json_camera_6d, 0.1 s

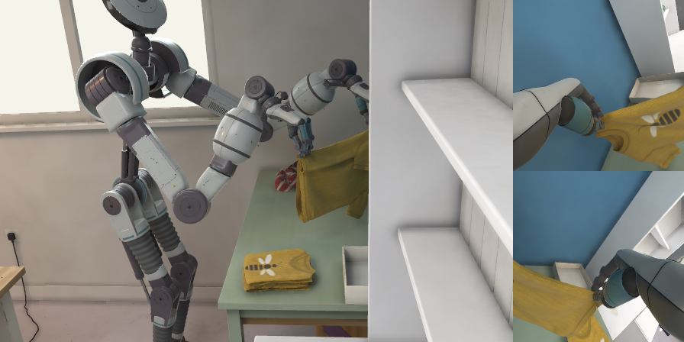R 150 -64 1685, 24 96 14, 60 -3 -80, 0, tips 21 52 153, 32 66 154, 6 64 154. L 428 -165 1901, 22 96 15, -60 2 80, 0, tips 23 -53 153, 29 -72 154, 7 -61 154. Base. Camera 1685, -7 -93 -35
{"right": {"position": [0.150, -0.064, 1.685], "rotation": [0.765, -0.282, 0.579, 0.596, -0.031, -0.802], "gripper": 0.000, "thumb": [0.021, 0.052, 0.153], "index": [0.032, 0.066, 0.154], "middle": [0.006, 0.064, 0.154]}, "left": {"position": [0.428, -0.165, 1.901], "rotation": [-0.767, 0.266, -0.583, -0.601, 0.019, 0.799], "gripper": 0.000, "thumb": [0.023, -0.053, 0.153], "index": [0.029, -0.072, 0.154], "middle": [0.007, -0.061, 0.154]}, "base": [0.000, 0.000, 0.000]}

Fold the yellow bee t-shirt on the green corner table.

{"right": {"position": [0.155, -0.070, 1.681], "rotation": [0.805, -0.265, 0.531, 0.544, -0.029, -0.839], "gripper": 0.000, "thumb": [0.026, 0.082, 0.140], "index": [0.029, 0.048, 0.146], "middle": [0.007, 0.056, 0.150]}, "left": {"position": [0.450, -0.165, 1.879], "rotation": [-0.804, 0.259, -0.536, -0.550, 0.020, 0.835], "gripper": 0.000, "thumb": [0.025, -0.082, 0.140], "index": [0.029, -0.053, 0.146], "middle": [0.007, -0.053, 0.149]}, "base": [0.000, 0.000, 0.000]}
